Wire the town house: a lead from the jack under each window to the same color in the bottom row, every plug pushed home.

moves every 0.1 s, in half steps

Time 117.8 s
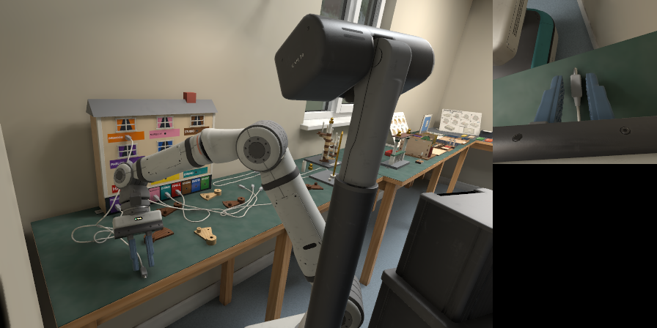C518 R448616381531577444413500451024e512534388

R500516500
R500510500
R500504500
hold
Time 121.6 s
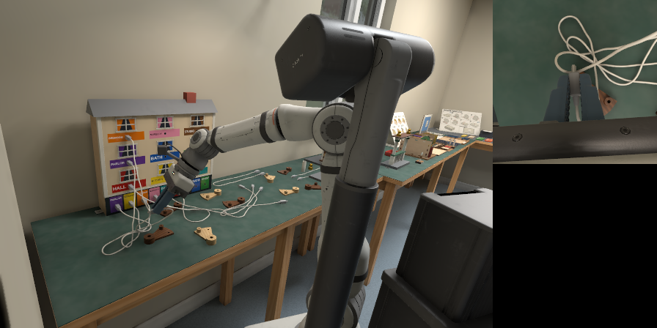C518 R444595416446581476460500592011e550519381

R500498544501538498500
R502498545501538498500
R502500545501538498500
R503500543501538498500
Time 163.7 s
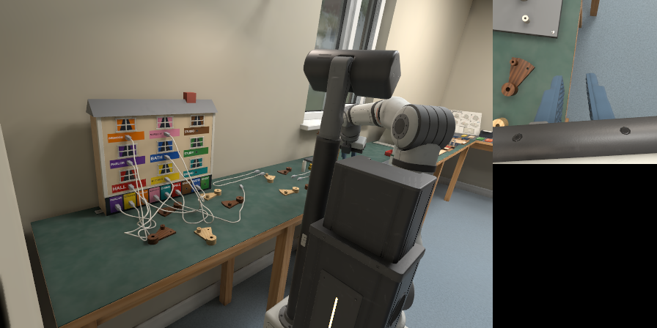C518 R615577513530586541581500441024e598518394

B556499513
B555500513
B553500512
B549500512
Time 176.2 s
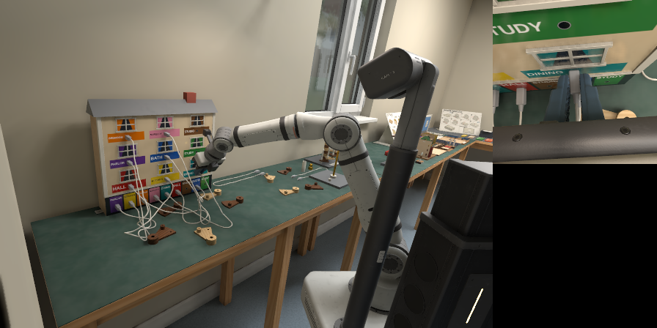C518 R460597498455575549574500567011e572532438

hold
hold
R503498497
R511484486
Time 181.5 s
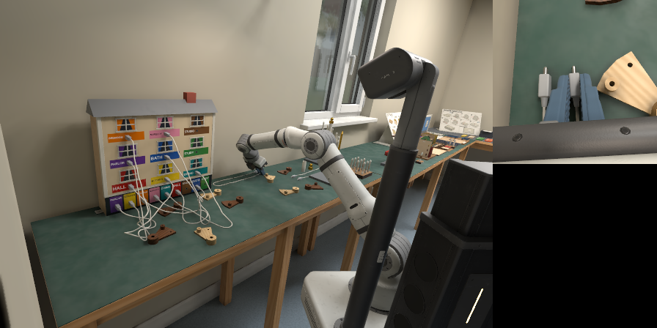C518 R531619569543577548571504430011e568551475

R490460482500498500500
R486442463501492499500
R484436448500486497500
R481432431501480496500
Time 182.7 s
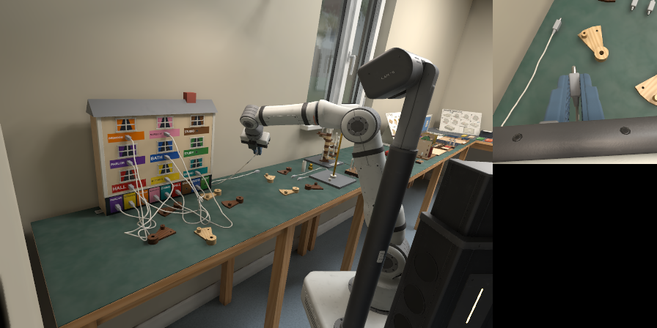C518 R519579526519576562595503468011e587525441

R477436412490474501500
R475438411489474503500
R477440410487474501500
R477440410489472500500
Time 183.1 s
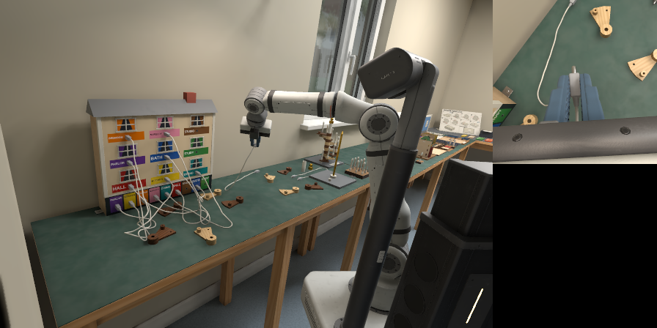C518 R514565507506581559599502487011e595522432

R474444410489472500500
R464458411490468499500
R453480414493464499500
R443510427496464499500
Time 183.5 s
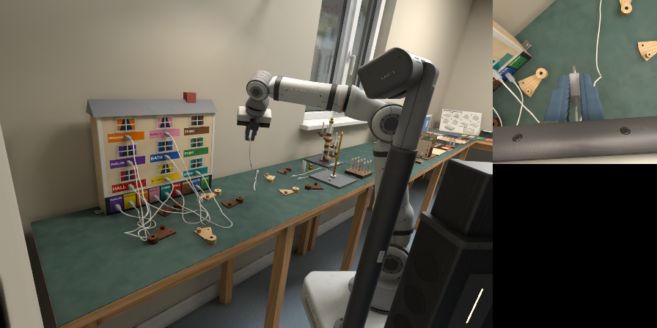C518 R506556488493584553599501511011e598520428

R435538444500464500500
R430566465504466501500
R432580478507468501500
R432588489509472503500
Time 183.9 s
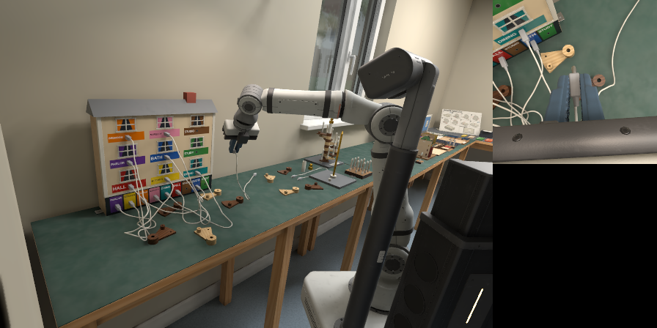C518 R492568478480583552593501536011e595521427

R433590493509474503500
R433590493507472504500
R433590493509472506500
R435590495509474506500
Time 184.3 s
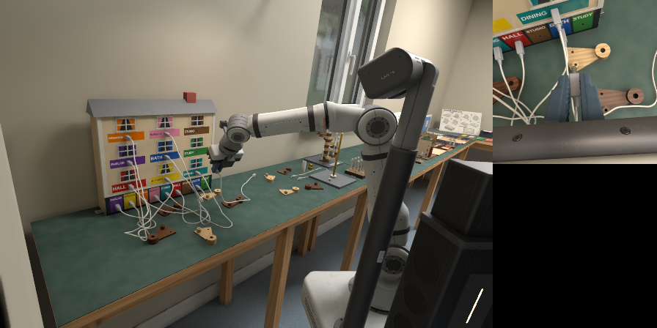C518 R478588477467579551584500554011e587523428

R435588498507476504500
R442578507504480504500
R449564517504486504500
R458550526503492503500
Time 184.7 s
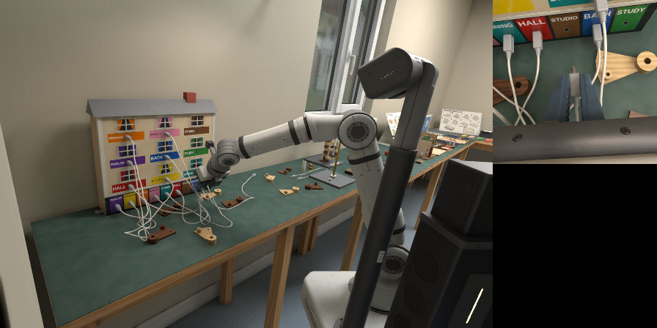C518 R465605478457576549575500566011e576528430

R462542530501496501500
R469534531
R475526526
R487514516
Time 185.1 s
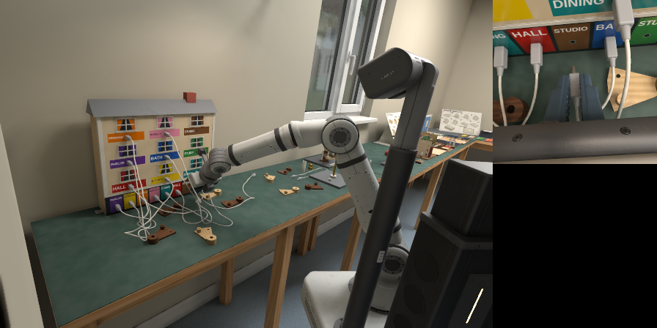C518 R458613484456576549574500567011e568533434

hold
hold
hold
hold
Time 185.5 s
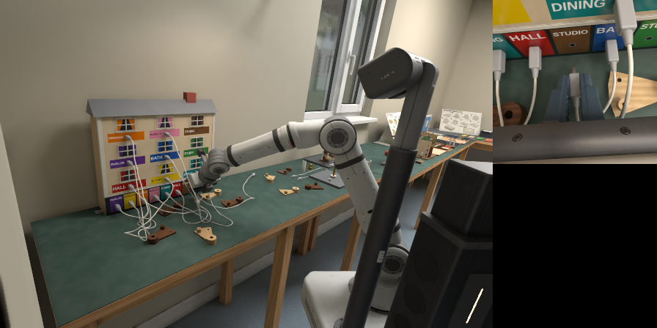C518 R458613485456575549574500567011e567533434

hold
hold
hold
hold
hold
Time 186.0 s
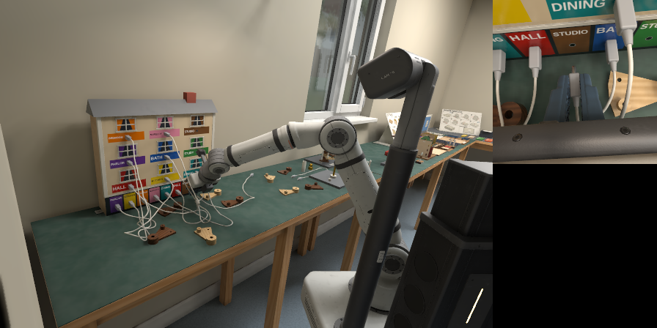C518 R458613485456575549574500567011e567533434

R492500509
R485500518501500501500
R483502520
R486500517
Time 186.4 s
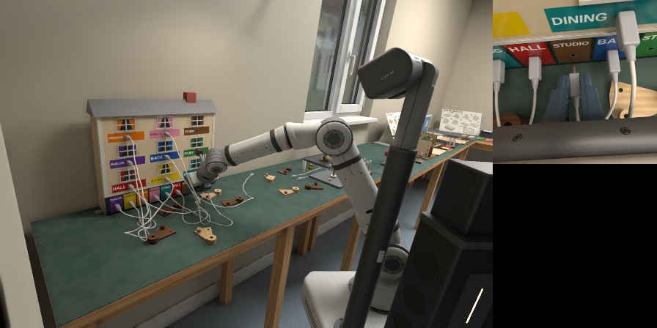C518 R455613487456575549574500567011e565535436

R489500514
R489498514
R489498511
R487500513
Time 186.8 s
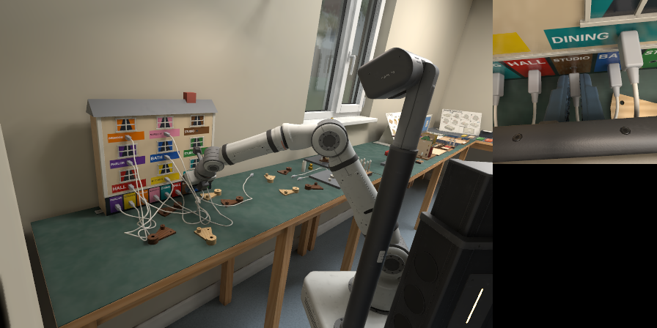C518 R453613490456575549574500567011e563537437

R487500516
R485500518501498501500
hold
hold
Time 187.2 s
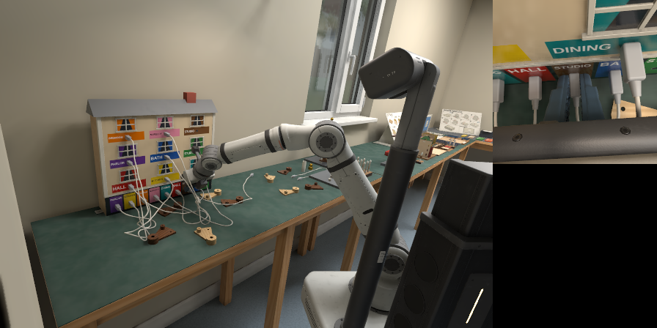C518 R452613491456576548574500567011e562538438

hold
R494500506
R500500500
hold
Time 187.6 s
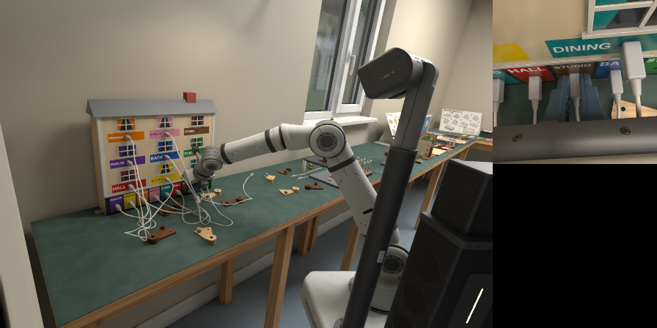C518 R452613491456575549574500567011e562537438

R500500500501500501513
hold
hold
hold
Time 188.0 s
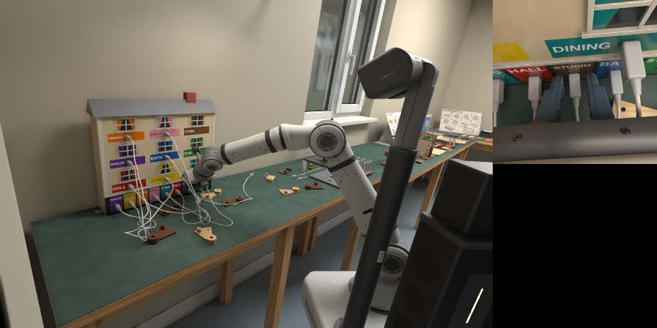C518 R452613491456575549574500567024e562537438

R503496497
R511482489
R518466479
R528446472
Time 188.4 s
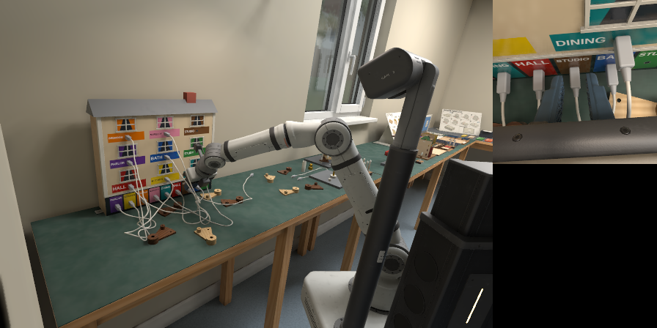C518 R455608488455575549574500567024e565535436

R534430469
R544416470
R549416481499496499500
R555426512499492499500
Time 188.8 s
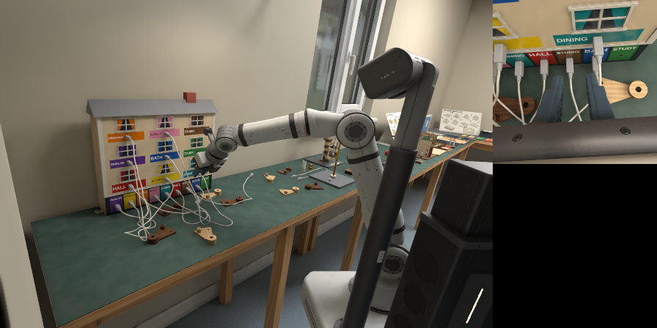C518 R464591484454575548572500569024e577528432

R560444548497488497500
R560460570496486496500
R560466579496484496500
R558468580499484496500
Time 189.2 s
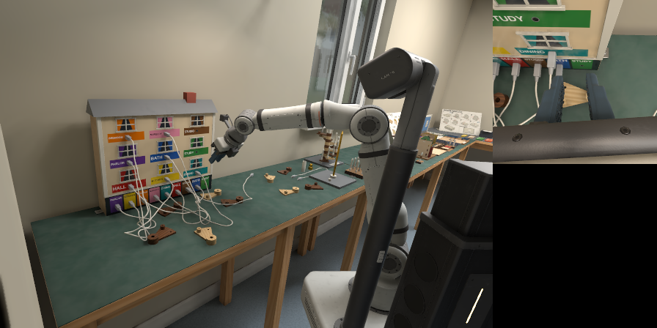C518 R477582499451577540564500577024e588524435

R558468580499484496500
R558472580499482496500
R561474580499482496500
R566476576499480496500
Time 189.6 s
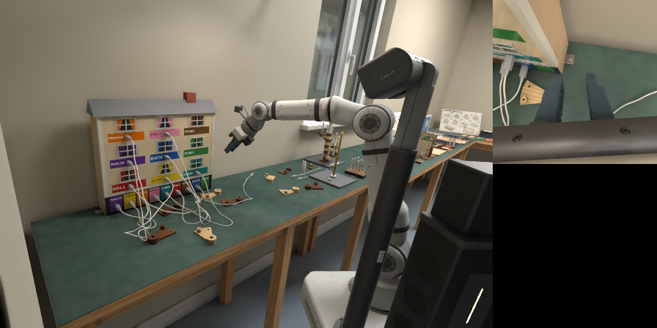C518 R490576516448579533554500584024e594523439

R568482573497478494500
R573490572499476493500
R575496569499474493500
R581500563500472494500
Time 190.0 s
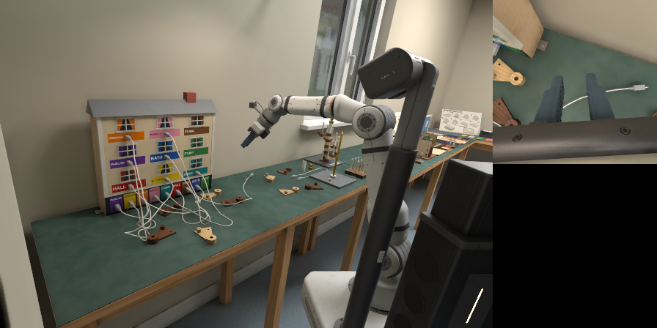C518 R506574531447582521537500593024e597524446

R585508559500468494500
R588516553499466493500
R589522549499466493500
R589526543500464494500
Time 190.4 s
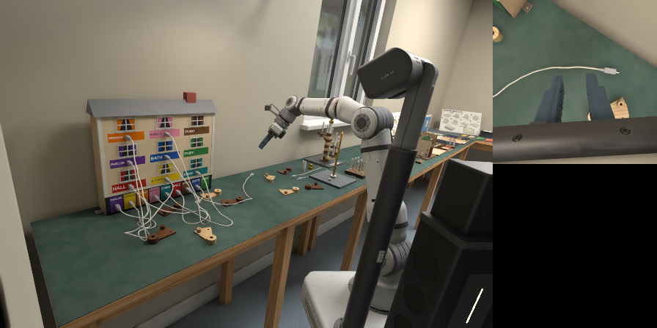C518 R525577542446584507513500599024e600526455

R589530538500464494500
R589534535500464494500
R589534532501464493500
R588534533501464493500
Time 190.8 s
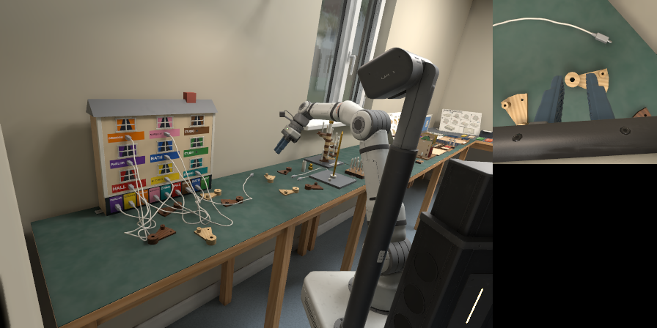C518 R545584550449586493485500599024e604529464

R589534535501464493500
R589534535500464494500
R591534533501464493500
R589536535503462494500
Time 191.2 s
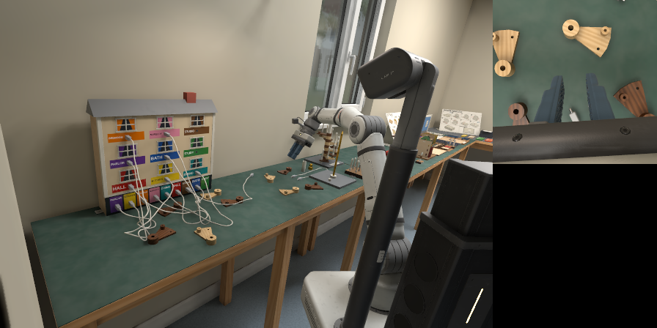C518 R564592557457588481459500591024e608535476

R586536532503464494500
R572548526503466494500
R554558519503468494500
R530556513501476496500
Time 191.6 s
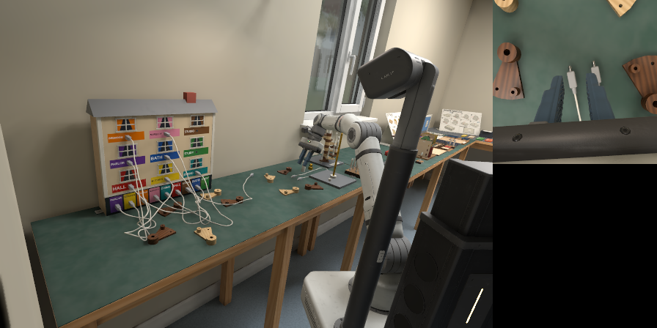C518 R578602563465589472438500578024e611542486

R513544504501486499500
R501524499501494499500
hold
hold
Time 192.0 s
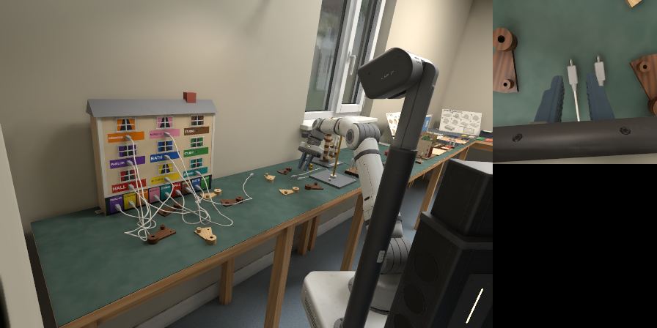C518 R579607563467590471434500575024e611544488

R500498500500500500500
R500500500
R500506497496498504500
R499514496492498509500
R496522493489496514500
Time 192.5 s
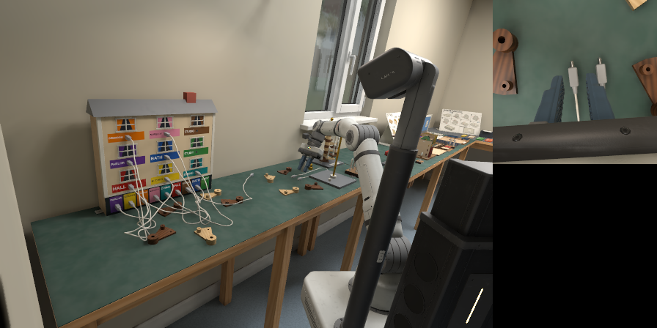C518 R579609562464587467433500575024e611545489

R496528490485494518500
R496528490483494517500
R497528494486496514500
R497522494490498510500
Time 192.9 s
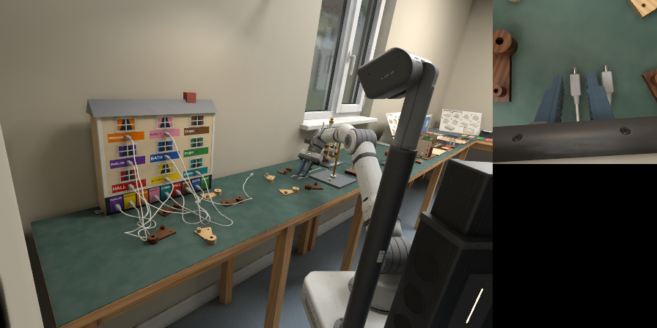C518 R578615560455578457431500572024e612550494

R499520496494498506500
R500520497
R500518500
R500510500
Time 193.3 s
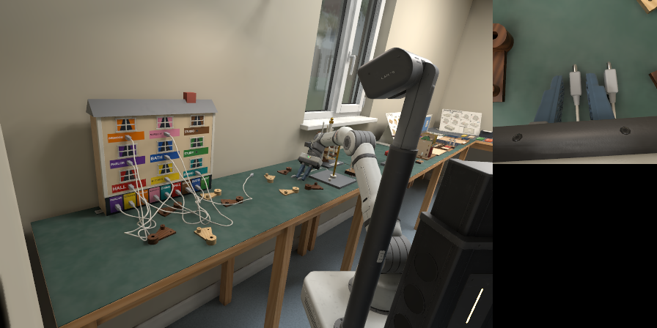C518 R578619560454577455430500572024e613552496

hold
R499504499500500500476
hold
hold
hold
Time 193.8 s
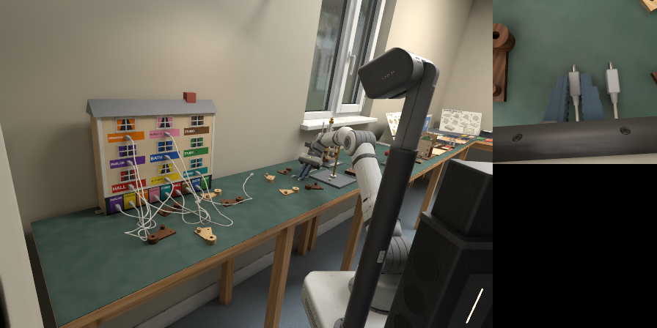C518 R578619560454577455430500571012e613552496

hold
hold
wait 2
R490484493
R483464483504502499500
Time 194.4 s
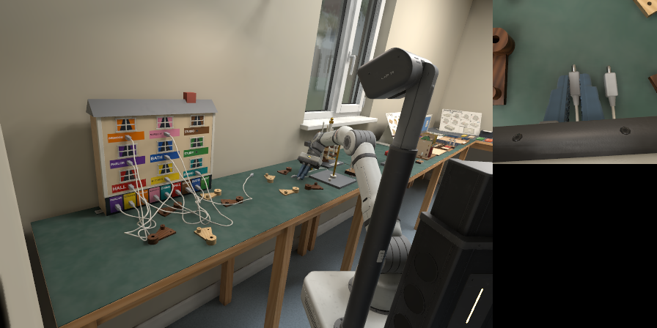C518 R577617559454577455430500572011e612552495

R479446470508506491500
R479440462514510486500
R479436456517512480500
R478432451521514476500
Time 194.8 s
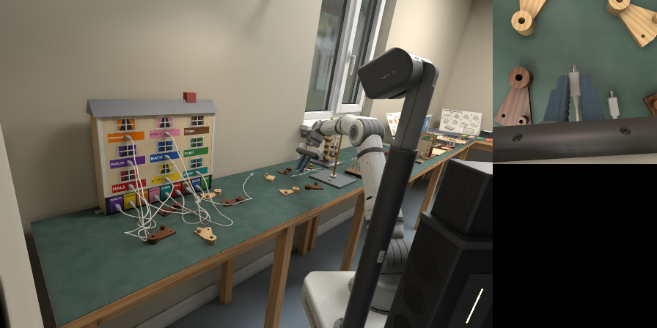C518 R572604551461586467436500577011e610539482

R477426449520514474500
R477418446517516477500
R477412452511516483500
R476406456506514491500
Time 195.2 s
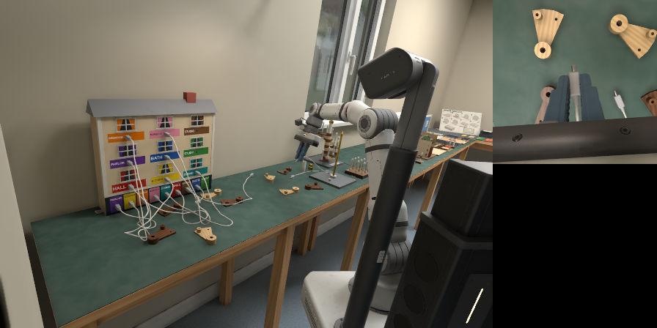C518 R567586540472594481445500584011e608528462

R476400465499512501500
R477396469493512513500
R476394473487510521500
R474392475486510526500
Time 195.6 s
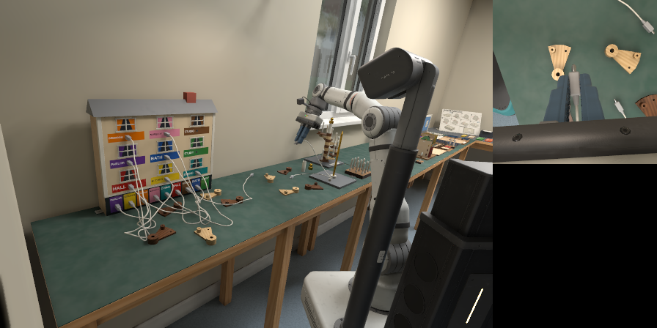C518 R562563533461590479453500588011e609525457

R469396469486512526500
R463402458489514523500
R456416445492516517500
R450430434494516511500
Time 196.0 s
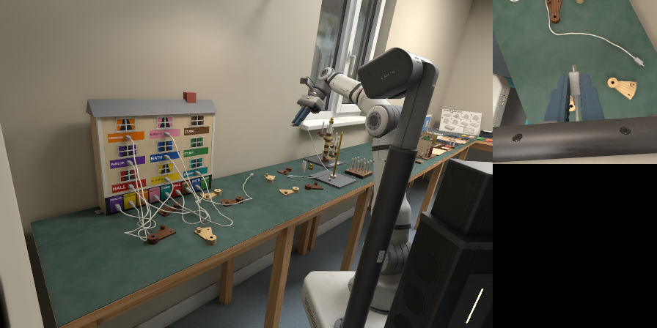C518 R553543524446582478463500593011e610523452

R446446424499518504500
R444460417501520499500
R444468414503520494500
R444474414503520491500
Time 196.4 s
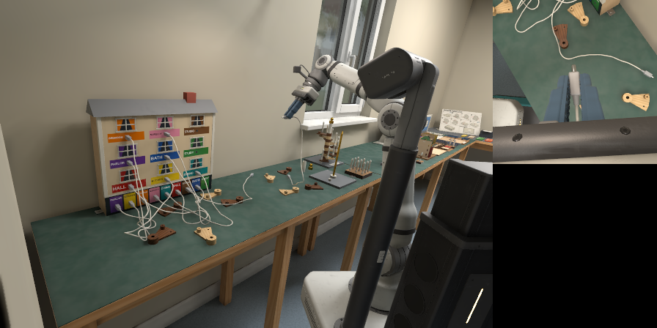C518 R541535506446583487477500597011e612520437

R444476414503520491500
R444476414500520492500
R446476415500520492500
R443480415500520492500
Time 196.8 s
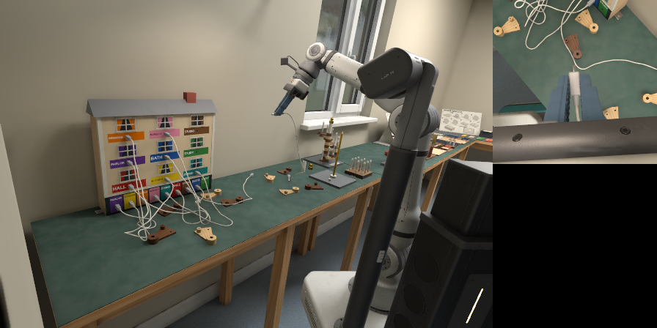C518 R529530487451587496492500600011e614518427

R439488417500524494500
R433504425499528496500
R430530442499530499500
R430556462499532501500
